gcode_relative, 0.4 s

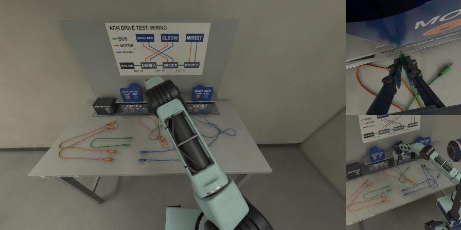R 692 282 62, 28 1 -96, 5 -100 0, 11. Base. Camera 3 139 663, 74 3 -67, 4 -100 0

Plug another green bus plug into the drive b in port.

G91 G1 X9.0 Y0.6 Z-0.1 A0.0 B0.0 C0.0 S0.0
